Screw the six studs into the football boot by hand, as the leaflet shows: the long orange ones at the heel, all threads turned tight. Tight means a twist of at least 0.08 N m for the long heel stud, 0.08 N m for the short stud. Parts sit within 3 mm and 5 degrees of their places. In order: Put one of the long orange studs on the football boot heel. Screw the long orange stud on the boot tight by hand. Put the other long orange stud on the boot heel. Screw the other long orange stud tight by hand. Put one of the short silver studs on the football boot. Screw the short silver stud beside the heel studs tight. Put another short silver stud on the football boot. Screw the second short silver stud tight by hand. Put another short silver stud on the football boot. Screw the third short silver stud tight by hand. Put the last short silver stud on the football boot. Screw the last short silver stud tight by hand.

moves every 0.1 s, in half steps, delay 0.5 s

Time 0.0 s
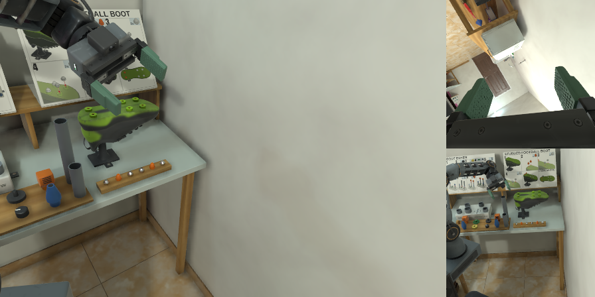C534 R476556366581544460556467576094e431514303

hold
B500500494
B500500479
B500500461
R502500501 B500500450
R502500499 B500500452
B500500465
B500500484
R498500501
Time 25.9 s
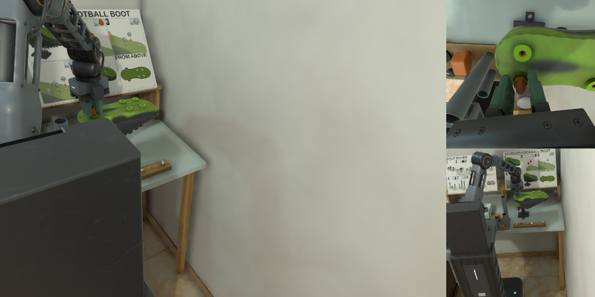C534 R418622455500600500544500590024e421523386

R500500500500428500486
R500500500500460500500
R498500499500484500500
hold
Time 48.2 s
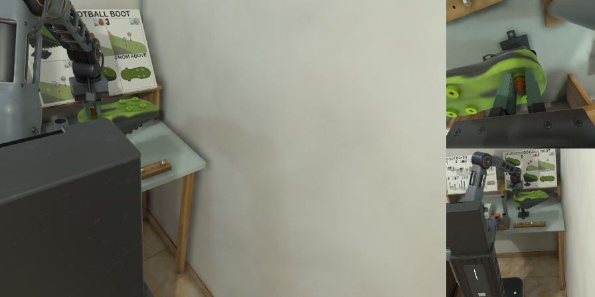C534 R418623455500600500416500446017e421524386

hold
hold
hold
R500494500
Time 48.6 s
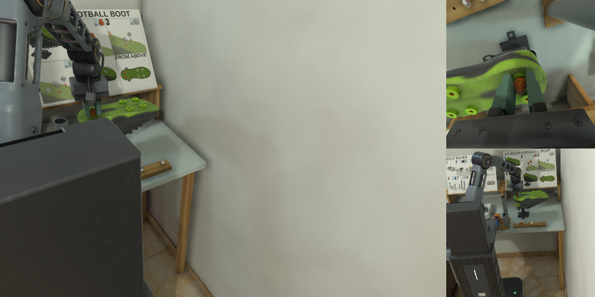C534 R418623455501600499416500446024e421524386

R501484498500494500504
R508468492500470500500
R517460484500444500500
R529470471500424500500
R538486461500412500500
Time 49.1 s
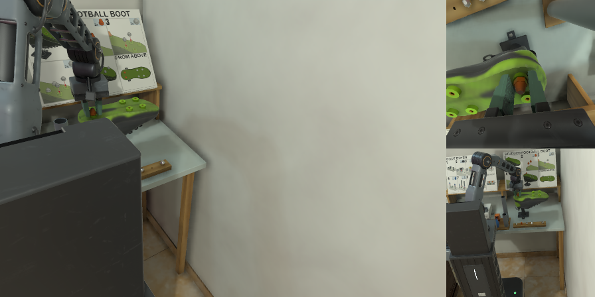C534 R418623455501600499416500446024e421524386

R543496456500406500500
R543500458500404500500
R540500459499402498500
R538500461499402498500
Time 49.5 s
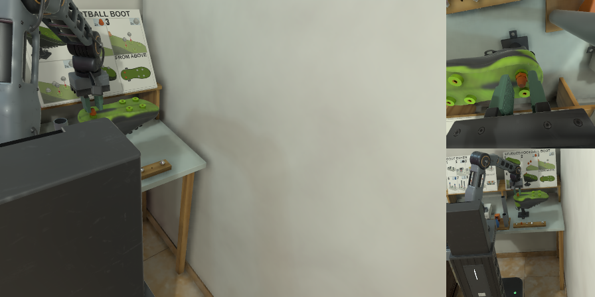C534 R420616453500600500433500425028e422521380

R540502461498402499500
R540508461498404499500
R537524464501404498500
R529542471501406498500
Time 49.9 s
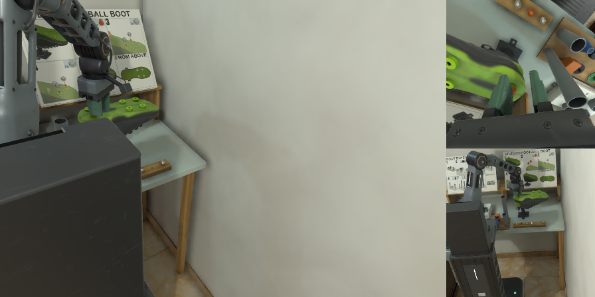C534 R428616445500600500486500401028e424518375

R517566482498420499500
R508588494498440499500
R502604499500466500500
R502610501
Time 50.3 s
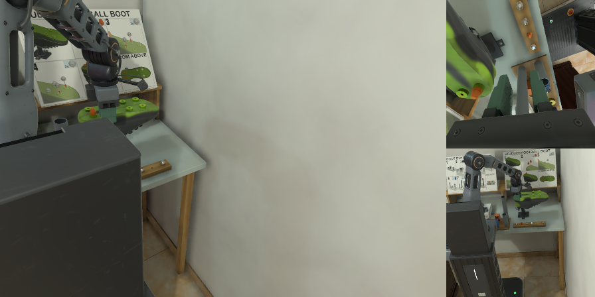C534 R437617436500600500560500420028e426516369

R500606500500498500500
R500596500
R500570500
R500544500
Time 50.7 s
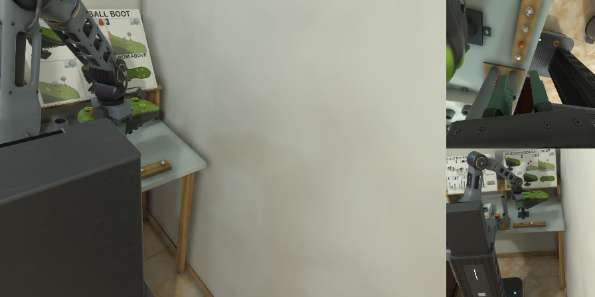C534 R440632433500600499592500460028e429520379

R500520500
hold
hold
hold
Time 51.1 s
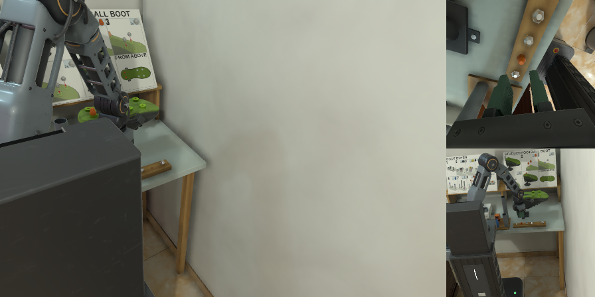C534 R441651433500600499593500463028e432527391

R500510500
R500520500
R502530501
R502534501
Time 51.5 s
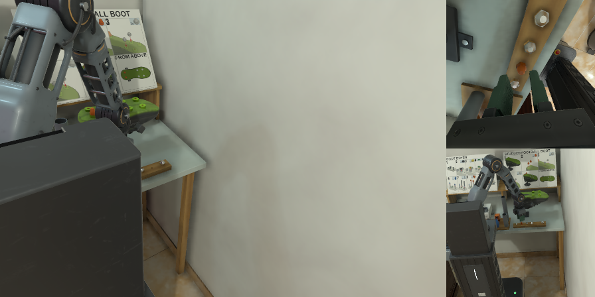C534 R441657433500600499593500463028e433531396

R500534500
R500532500500500500481
R500524500
R500514500
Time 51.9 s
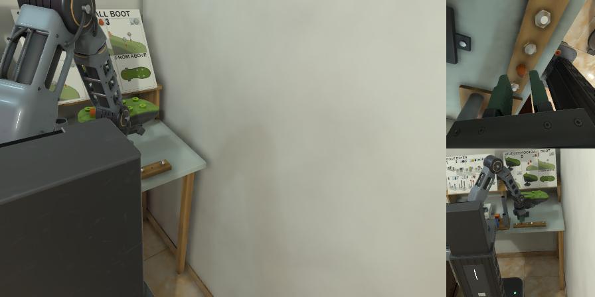C534 R441660433500600499593500463028e433533399

R500506500
hold
hold
hold
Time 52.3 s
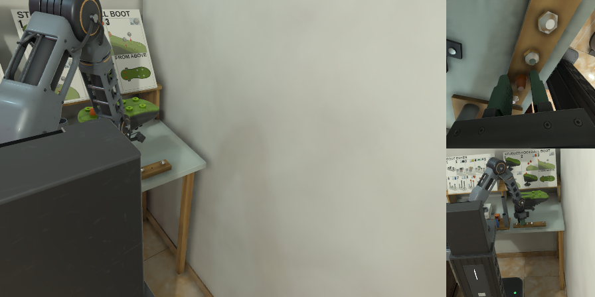C534 R441666433500600499593500463028e434537402

hold
R500496500
R500488500
R500470500
R500450500
R500422500
R501400498
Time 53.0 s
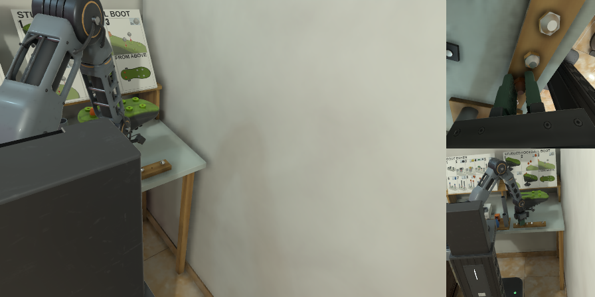C534 R441667433500600499593500463016e434538403

R499386498
R498384499498498499500
R498386501498494499500
R497390503498482499500
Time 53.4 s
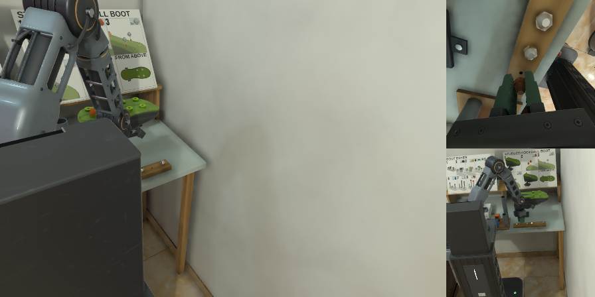C534 R441657433500600500593500463016e433531396

R492408508498452499500
R486428515500420500500
R480448521500404500500
R476460527498400499500
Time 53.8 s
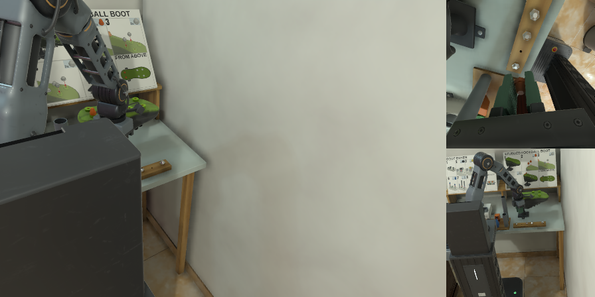C534 R441634433500600500593499464016e429520378

R471472531498400499500
R470482533498400501500
R470488533499400502500
R470492533500400500500
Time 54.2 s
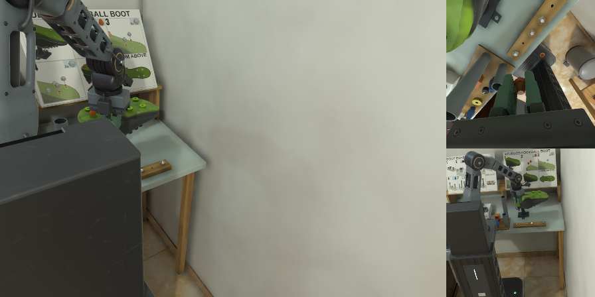C534 R438618435501600500599499512016e426516369

R468496533500400500500
R468500533500400500500
R470500533500400500500
R468500533500400500500
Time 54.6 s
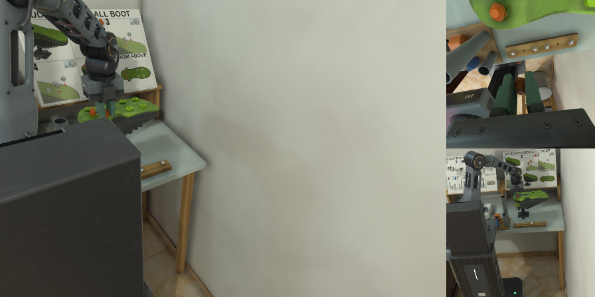C534 R433613441500600499573501568016e425517370

R468500533499400502500
R468500535499400502500
R467500537502400501500
R465502538502402501500
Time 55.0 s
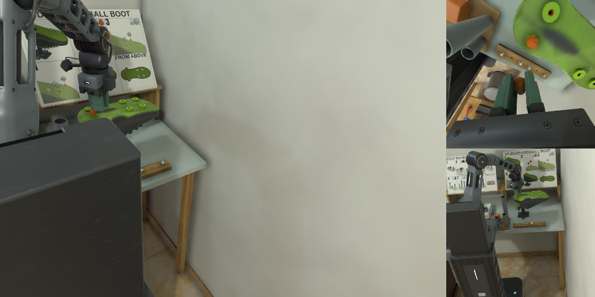C534 R426613449501600499500501600016e423519377

R463508538500408500500
R465514536500416500500
R477518525500438500500
R488518513500462500500
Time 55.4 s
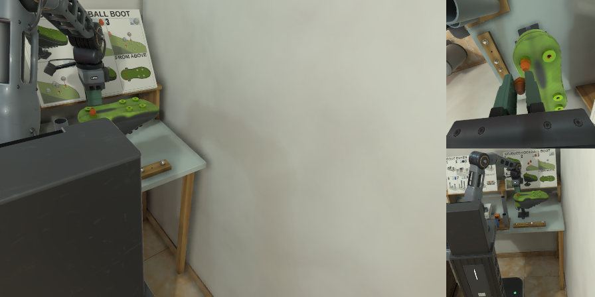C534 R419613456501600499434501575016e421522382

R496512505501482502500
R499504502
R501500498500500500500
hold
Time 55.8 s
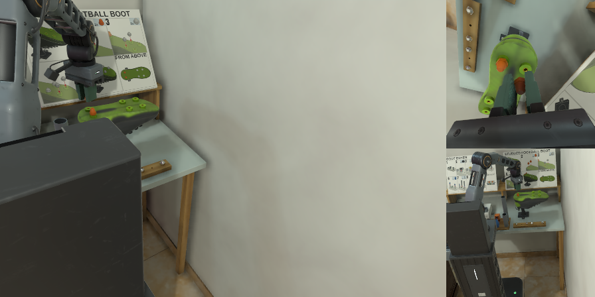C534 R412615463501600499403501526016e419525389

R500500500
hold
R500504500
R500510500
